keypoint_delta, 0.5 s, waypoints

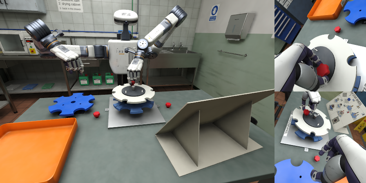R -314 194 619, 3 98 17, 98 0 -18, 27, tips 15 18 124, 15 76 125, 6 43 74, -10 41 66, -21 39 59. L -23 275 706, 0 100 0, 43 0 90, 16, tips 15 -26 124, 15 -69 126, 6 -44 66, -10 -41 58, -21 -40 53. Base. Camera 420, 1 44 90, 100 -3 0

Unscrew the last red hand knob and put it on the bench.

R501500499505500500496501502t500500500i500499500m500500500r500500500l500500500 L500500498474500485527500515t501481495i503517495m500499497r500498498l500498498 B500500500
